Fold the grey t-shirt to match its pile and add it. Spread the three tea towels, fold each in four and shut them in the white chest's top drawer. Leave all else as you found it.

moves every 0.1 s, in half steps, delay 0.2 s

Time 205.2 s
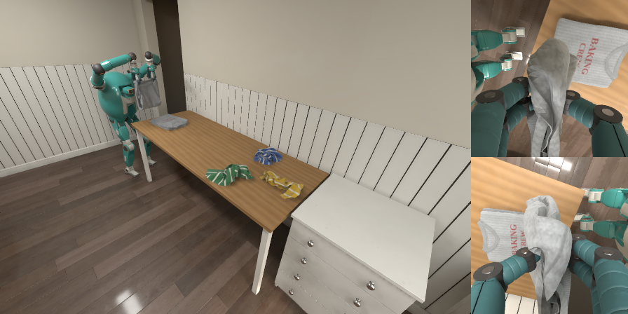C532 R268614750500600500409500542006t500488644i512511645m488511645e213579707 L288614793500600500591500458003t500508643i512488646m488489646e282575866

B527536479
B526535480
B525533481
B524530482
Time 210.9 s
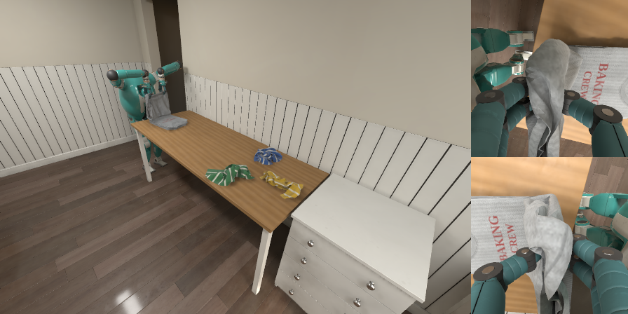C532 R278654770496600503415495552006t500488644i512511645m488511645e231593712 L303654810496600503586505448003t500508643i512488646m488489646e333586877

R530532481502500503500 L530532481502500503500
R530530481502500503500 L530532481502500503500
R530530481502500503500e517516504 L532530482502500503500
R532528480502500503500e517514504 L533528481502500503500
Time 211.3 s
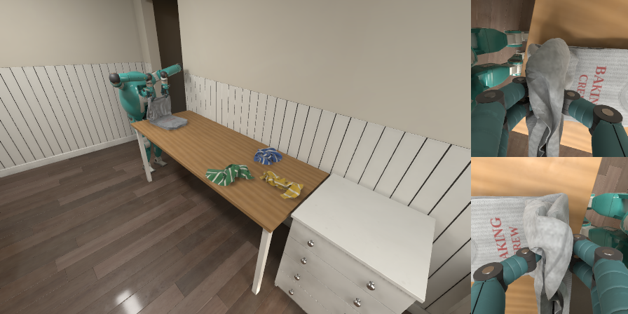C532 R285661766492600505415491551006t500488644i512511645m488511645e234599711 L309661806492600505585510449003t500508643i512488646m488489646e336592874

R532526480502500503500e518518505 L535528480502500503500
R534528479503500505500e519522507 L535526480502500503500
R536526478502500503500 L534524479502500503500
R534526479502500503500 L536526478502500503500
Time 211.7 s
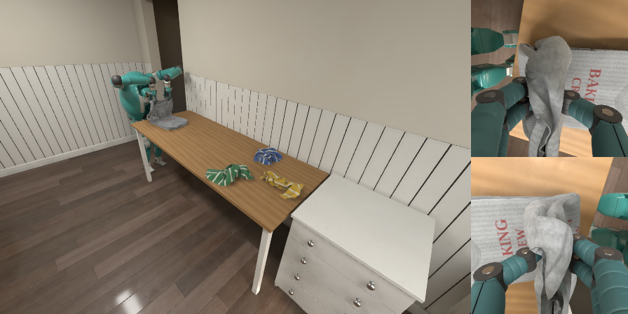C532 R292667761489599507415487551005t500488644i512511645m488511645e238603712 L317667801489599507585513449003t500508643i512488646m488489646e337596870

R532522480502500503500 L533524481502500503500
R529516482502500503500 L530516484
R522512486 L522512486501500502500
R515510490 L517510489
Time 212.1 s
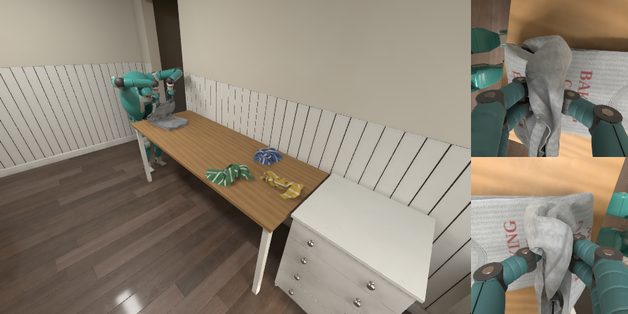C532 R299671757486599509415484551005t500488644i512511645m488511645e241606714 L323671797486599509585516449003t500508643i512488646m488489646e337600867

R508504495 Lt500484492
R503500498 L504500500500500500500
hold
hold
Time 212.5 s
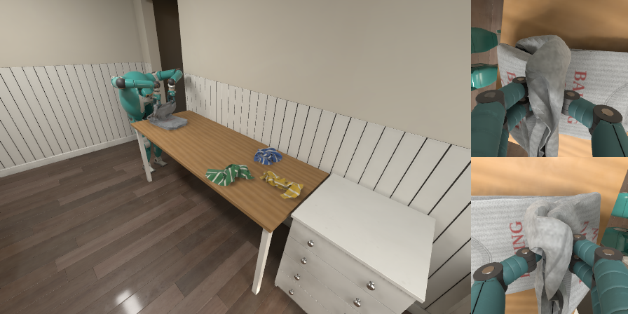C532 R301673756486599509415483551005t500488644i512511645m488511645e243608715 L326673796485599509584517449003t500508643i512488646m488489646e337602864

R500500500
L500500500 E500499
E500486
E500466
E500451
E500455
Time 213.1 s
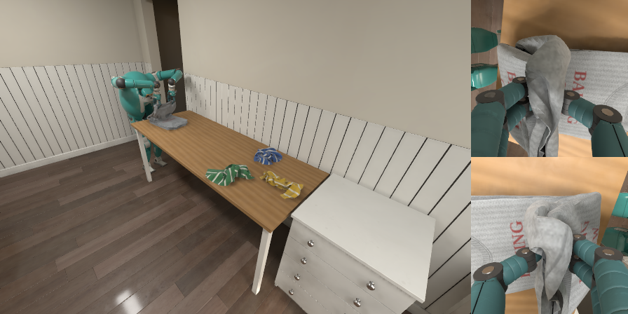C532 R301673756486599509415483551005t500488644i512511645m488511645e244608715 L326673796485599509584517449003t500508643i512488646m488489646e337602864

R500500500501502502500
hold
hold
hold
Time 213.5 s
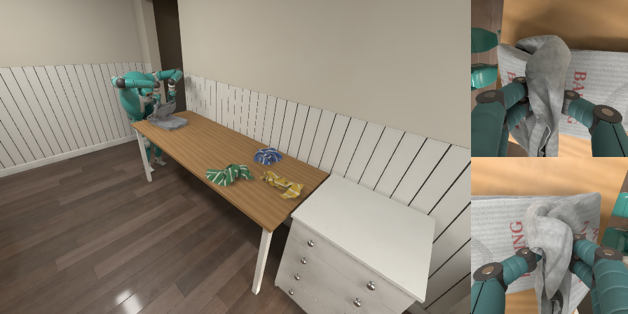C532 R301673756485599509416483551005t500488644i512511645m488511645e244608715 L326673796485599509584517449003t500508643i512488646m488489646e337602864

hold
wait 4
R493488504499500498500 L493490504
R486476509 L486476509499500498500
R480466510498500497500 L481464512498500497500
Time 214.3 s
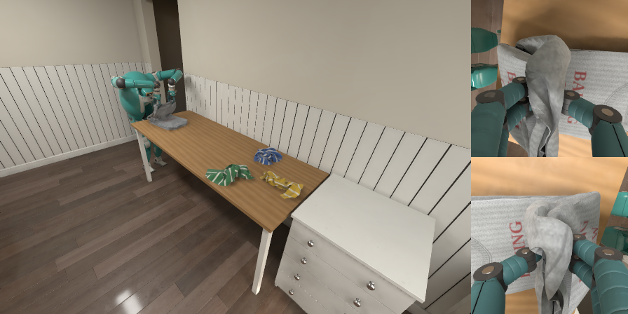C532 R301673756485598509416482551005t500488644i512511645m488511645e244608715 L326673796485599509584517449003t500508643i512488646m488489646e337602864

R477460512497500495500 L476458515498500497500
R475452513497500495500e482464497 L475452516497502495500
R476448515498500497500e483460499 L476448515497502495500
R478446514498498497500 L478446514498500497500
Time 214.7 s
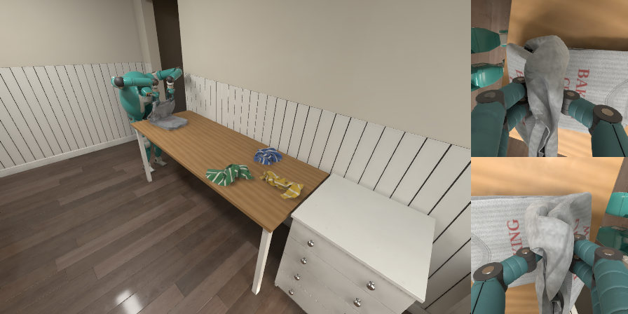C532 R298666758488599508415486551005t500488644i512511645m488511645e241604714 L322666798487599508585515449003t500508643i512488646m488489646e337598867

R480446510495500496500 L480446513498500497500e489464516
R482444509497500495500 L483442511497500495500
R485442510497500495500 L485444510497500495500
R485442510497500495500 L485444510497500495500
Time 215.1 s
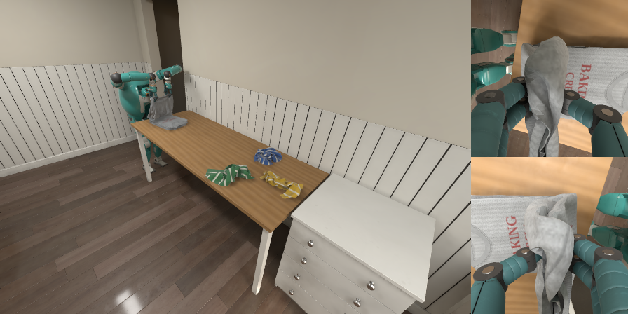C532 R293653761492600504415491551005t500488644i512511645m488511645e236595714 L317653801492600505585510448003t500508643i512488646m488489646e334588873

R488440510497500495500 L486440509497500495500
R490440506497500495500 L488440507496500493500
R492442505496500493500e486466509 L490440506496500493500
R492442503e488466510 L493442504
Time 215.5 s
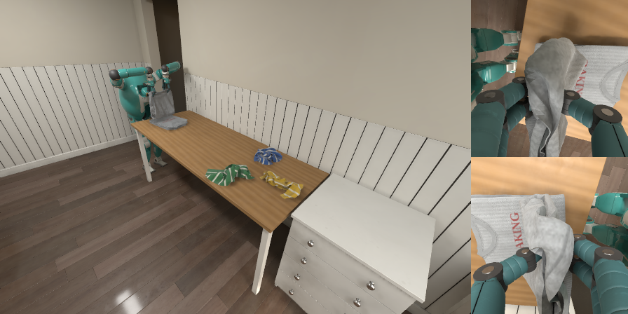C532 R290641763496600502414495551005t500488644i512511645m488511645e233589715 L314641803496600502585505448003t500508643i512488646m488489646e331582876

R498444501498500497500 L498444501498500497500
R510444494 L510444494
R517450489m500487495 L520450490
R524456485 L524456485
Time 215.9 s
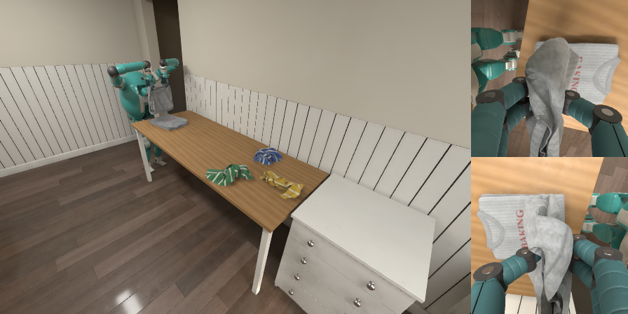C532 R289628763500600500414500551005t500488644i512511645m488511645e231583717 L313628803500600499586500448003t500508643i512488646m488489646e329577876

R527462483 L525462484
R524468485 L525470487
R518478491 L520478490
R508490495
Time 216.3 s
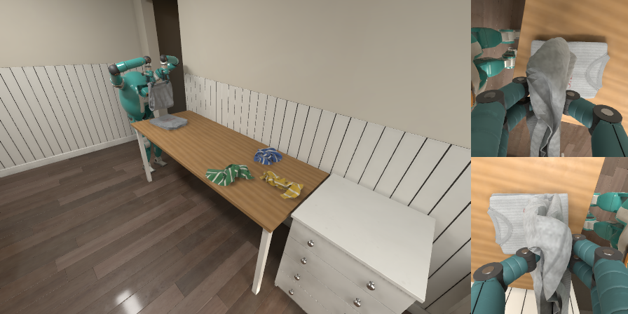C532 R294619760500600500414499551005t500488644i512511645m488511645e234581720 L319619800499600500586500448003t500508643i512488646m488489646e327575873

L503496498
hold
R500500500 L500500500
hold
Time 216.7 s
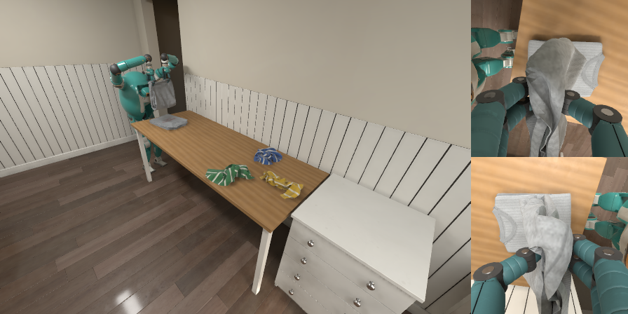C532 R296617759500600500414500551005t500488644i512511645m488511645e235580720 L320617799499600500586500448003t500508643i512488646m488489646e327575872

hold
hold
hold
B499499500
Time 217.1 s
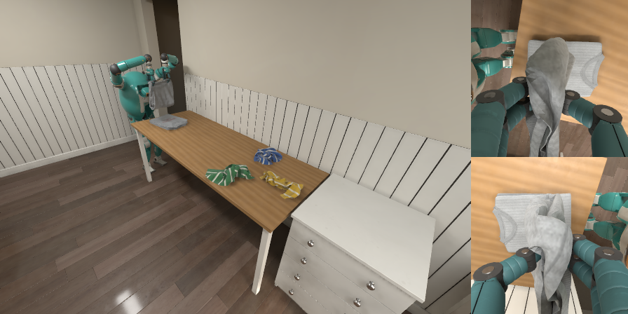C532 R296617759500600500414500551005t500488644i512511645m488511645e235580720 L320617799500600500586500448003t500508643i512488646m488489646e327575872

B498497502
B495493504
B491488507
B488483510
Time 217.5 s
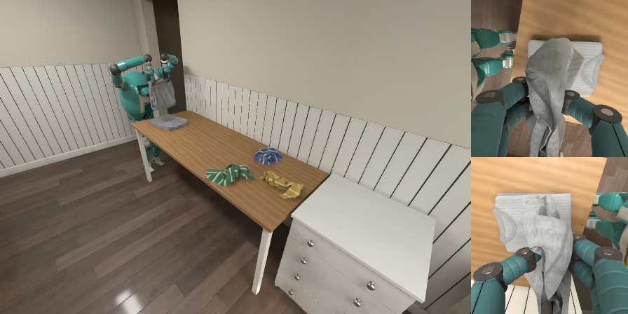C532 R296617759500600500414500551005t500488644i512511645m488511645e235580720 L320617799500600500586500448003t500508643i512488646m488489646e327575872

R494498499499500498500 B485479512
B482475514
B479472517
B477469519
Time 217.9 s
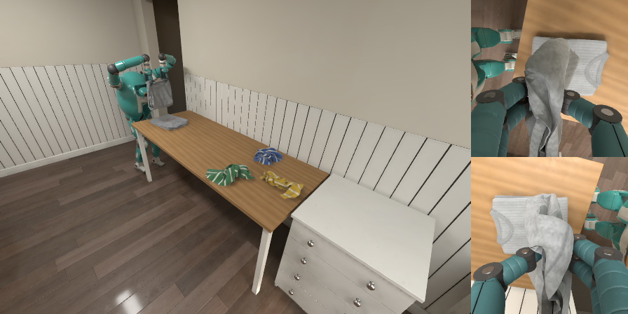C532 R289617758500600500412500548005t500488644i512511645m488511645e228580716 L312617799500600500587500451003t500508643i512488646m488489646e314575872

B476466520
B475464521
B474463522
B473463522
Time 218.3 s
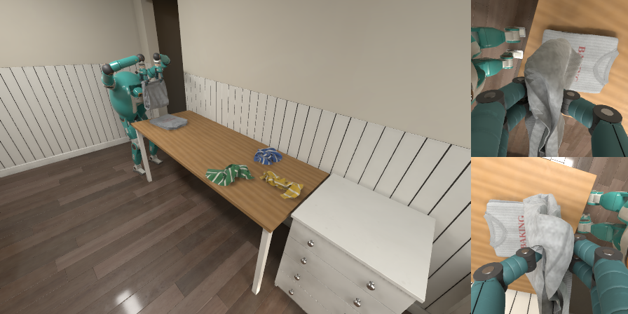C532 R279617755500600499410500544005t500488644i512511645m488511645e221580712 L300617798500600499590500456003t500508643i512488646m488489646e300575871

B472462522
B473463522
B475464522
B476466521
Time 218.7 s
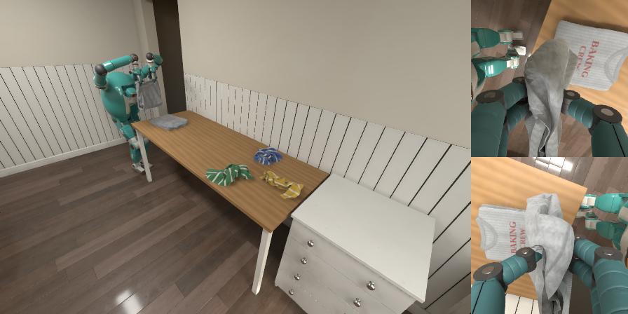C532 R263617751500600500407500537005t500488644i512511645m488511645e208580702 L281617794500600500593500463003t500508643i512488646m488489646e274575867

B477468519
B479471517
B481474515
B484478513
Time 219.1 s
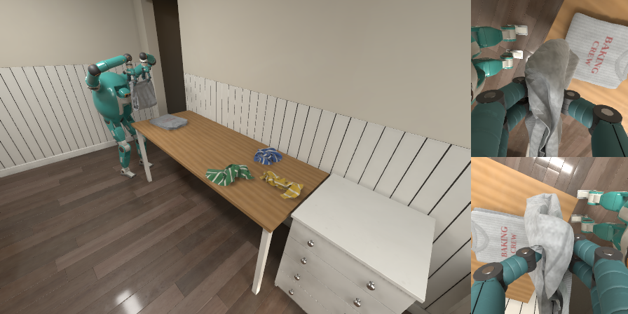C532 R252617746500600500405500531005t500488644i512511645m488511645e200580695 L267617791500600500595500468003t500508643i512488646m488489646e256575863

B487482511
B490487508
B493491505
hold
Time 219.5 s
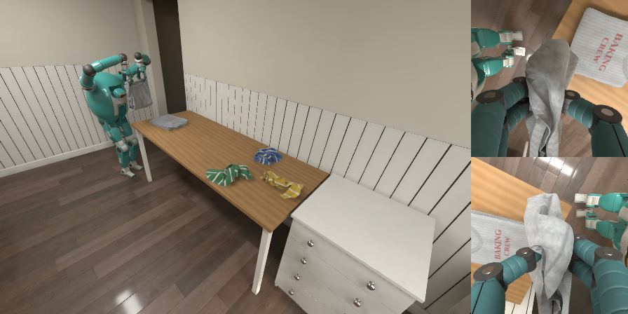C532 R245617743500600500404500528005t500488644i512511645m488511645e195580690 L258617788500600500596500472003t500508643i512488646m488489646e245575861

B500498501
B502496503
B503492505
B503487507
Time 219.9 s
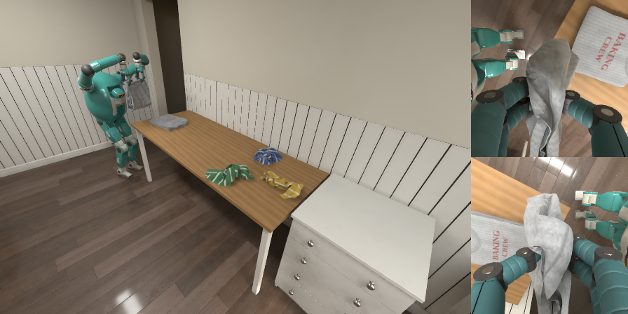C532 R243617743500600500404501527005t500488644i512511645m488511645e195580689 L256617788500600500596500472003t500508643i512488646m488489646e244575860

B504483509
B505480511
B506477513
B507474515
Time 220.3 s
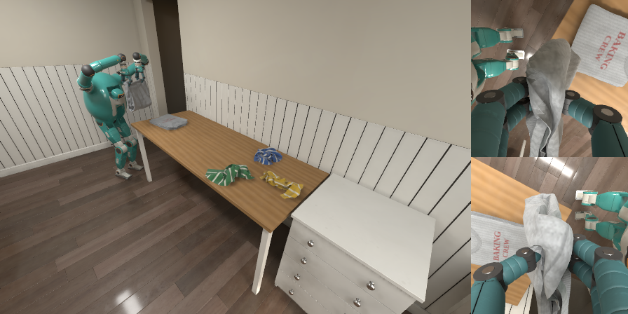C532 R244617739500600500403500525005t500488644i512511645m488511645e197580685 L257617785500600499597500474003t500508643i512488646m488489646e243575857

B508471517
B509468518
B510466519
B510465520
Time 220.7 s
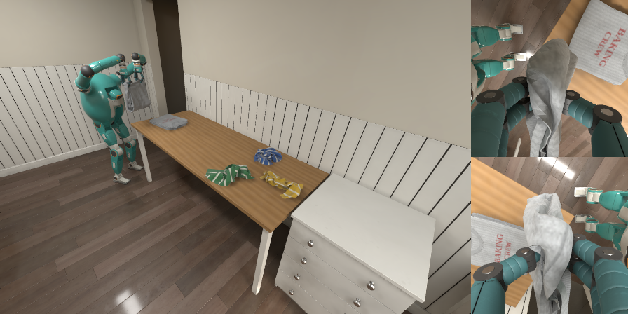C532 R247617731500600500402500520005t500488644i512511645m488511645e203580672 L257617777500600499598500479003t500508643i512488646m488489646e239575846

B510464521
B511463522
B511462522
B511461522
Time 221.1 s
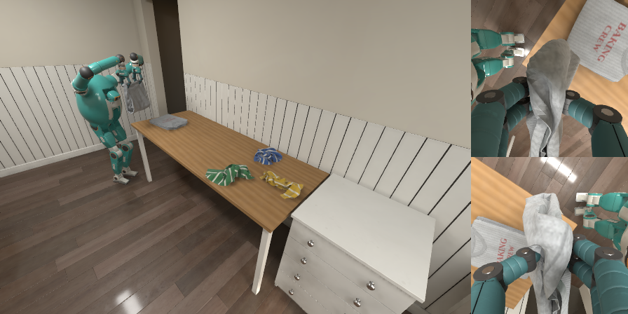C532 R250617722500600500401500515005t500488644i512511645m488511645e208580663 L258617768500600499599500485003t500508643i512488646m488489646e236575838

B511462521
B511463521
B510464521
B510465520
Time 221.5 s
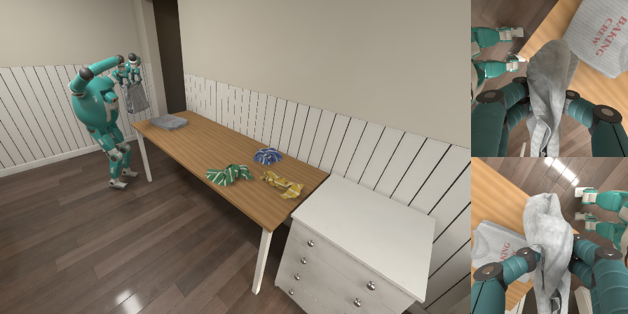C532 R256617709500600500400500507005t500488644i512511645m488510645e219580646 L259617756500600500600500492003t500508643i512488646m488489646e232575823

B509467519
B509469518
B508471516
B507474514
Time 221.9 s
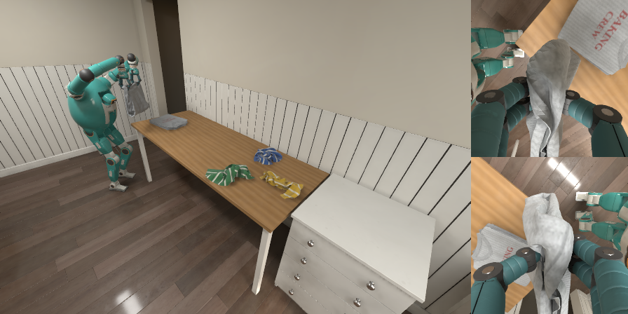C532 R260617700500600500400500501005t500488644i512511645m488510645e228580635 L261617747500600500600500498003t500508643i512488646m488489646e230575813

B506478513
B505481511
B504484509
B503488507
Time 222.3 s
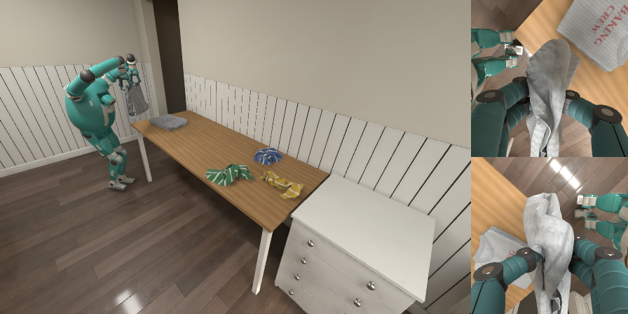C532 R264617693500600500400500497005t500488644i512511645m488510645e234580628 L263617740500600500600500502003t500508643i512488646m488489646e230575805

B503492505
B502496502
B501498501
B502497501
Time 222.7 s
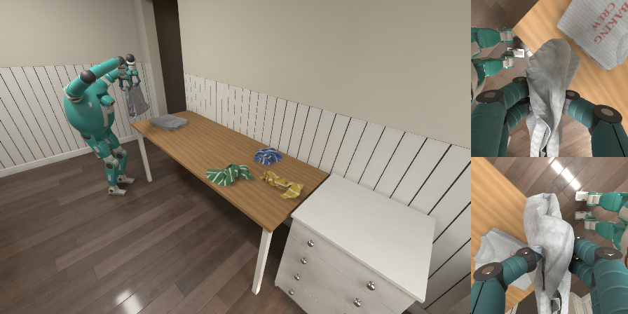C532 R266617691500600500400500495005t500488644i512511645m488510645e236580625 L264617738500600500600500504003t500508643i512488646m488489646e229575802

B505494502
B508490503
B511487504
B514484504
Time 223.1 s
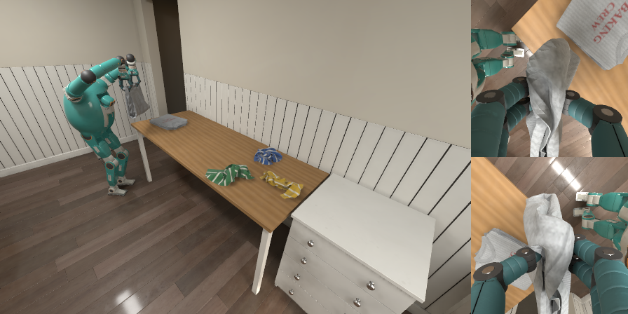C532 R267617690501600500400501495005t500488644i512511645m488510645e239580623 L265617737500600499600500505003t500508643i512488646m488489646e231575800

B516481505
B518478507
B520476508
B523474508
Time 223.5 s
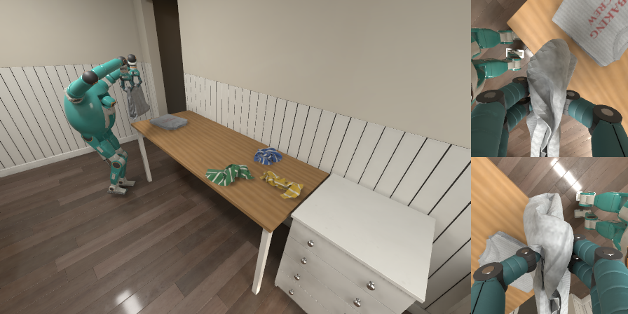C532 R274617684500600500400500493005t500488644i512511645m488510645e247580616 L271617731500600499600500506003t500508643i512488646m488489646e236575794

B525471508
B527469509
B528467510
B530466510
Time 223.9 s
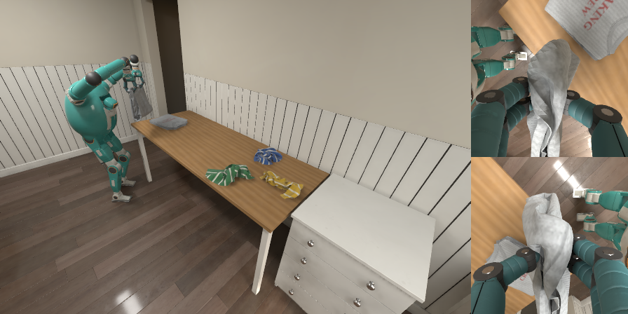C532 R285617675500600500400500491005t500488644i512511645m488510645e261580606 L282617722500600499600500509003t500508643i512488646m488489646e245575783

B531464511
B532463511
B533462511
B533461511
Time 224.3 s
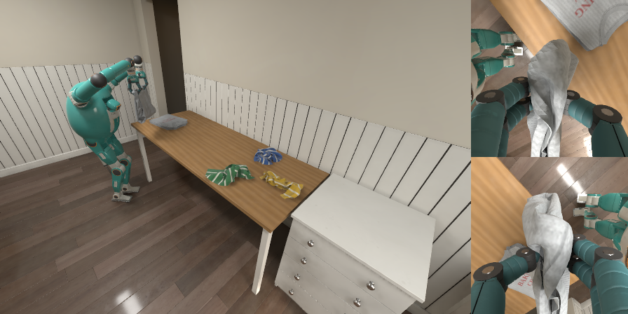C532 R298617666501600500401501488005t500488644i512511645m488510645e273580598 L293617712500600499599500511003t500508643i512488646m488489646e254575774

B534461512
B534461512
B534461512
B533462512
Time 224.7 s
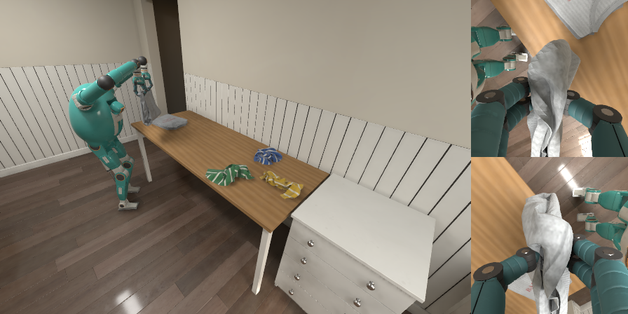C532 R317617652500600500401500484005t500488644i512511645m488510645e297580582 L310617699500600500599500515003t500508643i512488646m488489646e270575758

B533462511
B532463511
B531465510
B529466510
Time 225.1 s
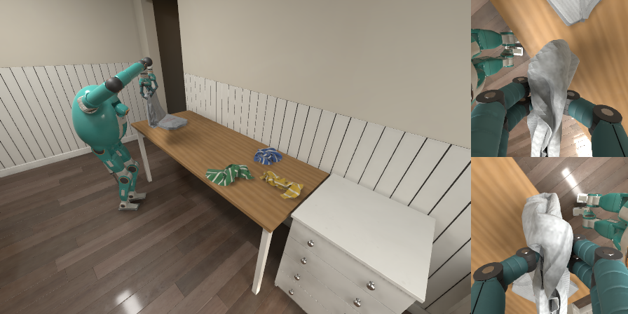C532 R334617642500600500402500481005t500488644i512511645m488510645e317580571 L325617688500600499598500519003t500508643i512488646m488489646e283575745

B527468510
B526470509
B524472508
B522474508
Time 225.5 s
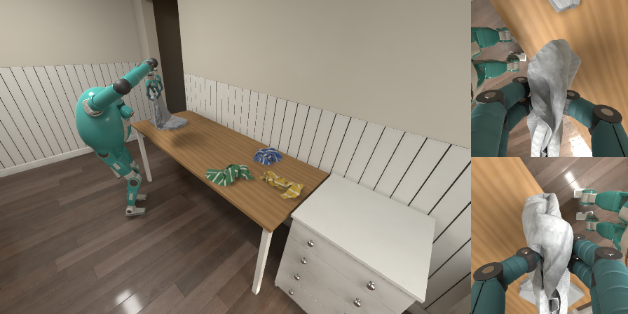C532 R348617633500600500402500478005t500488644i512511645m488510645e330580564 L338617679500600500598500521003t500508643i512488646m488489646e292575737

B520477507
B518480506
B515482505
B512485504
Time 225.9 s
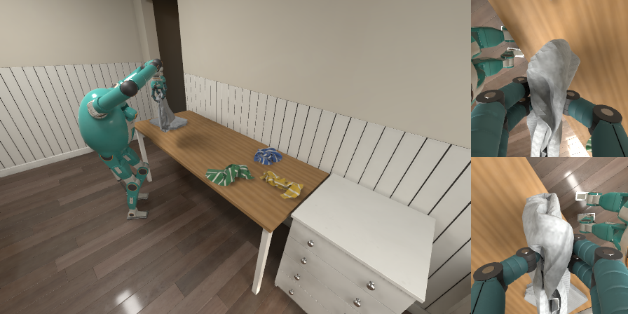C532 R361617626500600500403500476005t500488644i512511645m488510645e346580555 L350617672500600500597500524003t500508643i512488646m488489646e304575728

B510488504
B508492503
B505495502
hold
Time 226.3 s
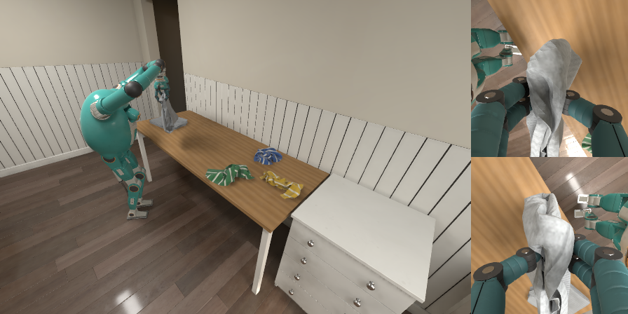C532 R367617623500600500403500475005t500488644i512511645m488510645e351580552 L355617668500600500597500525003t500508643i512488646m488489646e307575724

hold
hold
hold
hold
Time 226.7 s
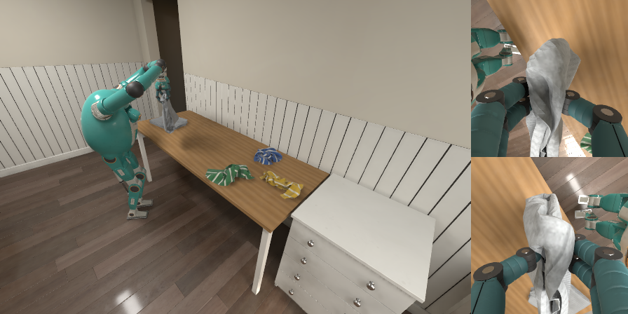C532 R368617622500600500403500474005t500488644i512511645m488510645e353580552 L356617668500600500597500525003t500508643i512488646m488489646e308575724

hold
R500500500 L500500500
hold
hold
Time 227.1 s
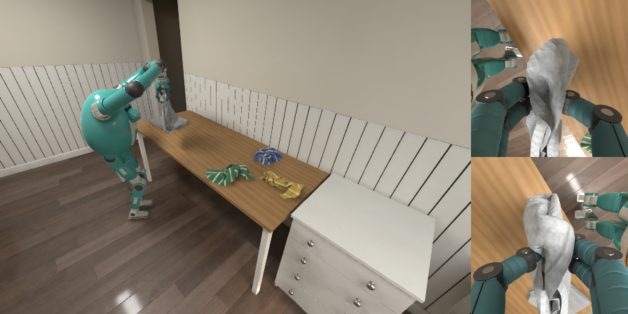C532 R368617622500600500403500474005t500488644i512511645m488510645e353580552 L356617668500600500597500525003t500508643i512488646m488489646e309575724

hold
hold
hold
hold
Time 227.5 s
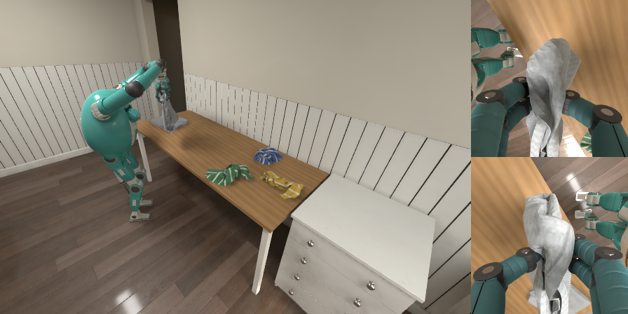C532 R368617622500600500403500474005t500488644i512511645m488510645e353580552 L356617668500600500597500525003t500508643i512488646m488489646e309575724

hold
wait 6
R502500499500506498500 L510500500500504498500
R505502495500510498500 L523502499501510496500
R508506494501514496500 L533506498501516496500
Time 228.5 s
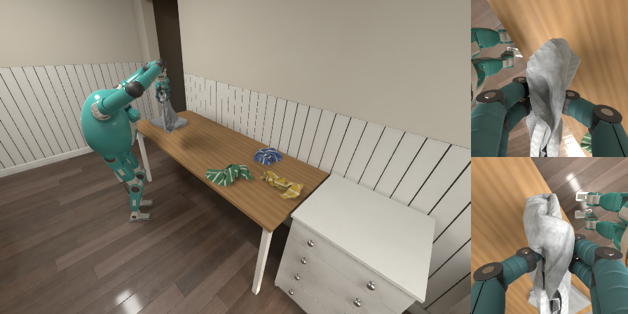C532 R368617622501600500403501475005t500488644i512511645m488510645e353580552 L356617668500600500597500525003t500508643i512488646m488489646e309575724

R508508492501520494500 L542508498501520494500
R510508492501522494500 L548508499501522494500
R510508492501524494500 L550508498502522492500
R510512494499524494500 L550512498502522492500
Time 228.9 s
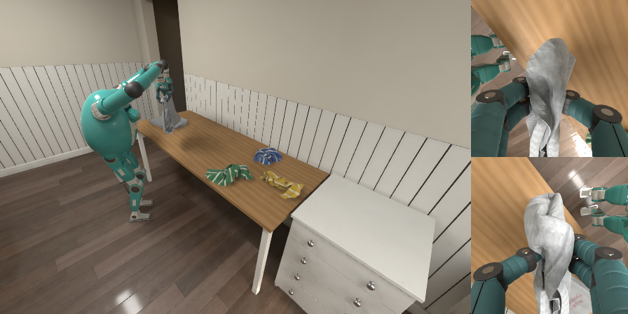C532 R370618621504600501401504489005t500488644i512511645m488510645e353580549 L366618667504600500599496510003t500508643i512488646m488489646e313578720

R512514495499524494500 L548512495502524492500
R511514497502524492500 L548514495502524492500m500515494
R509512496502524492500 L547514495502524492500
R509514496501524494500e495494495 L547514493502524492500
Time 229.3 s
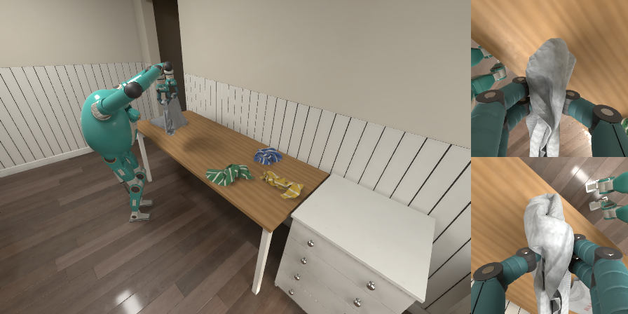C532 R373621620509600500401509508005t500488644i512511645m488510645e352581548 L377621667509600500599491492003t500508643i512488646m488489646e318581716

R509516498501524494500 L545514492502524492500
R508516500502524492500 L546518490502522492500i500515494
R508516500502522492500 L548518489502522492500
R510518502502522492500 L550518487502522492500
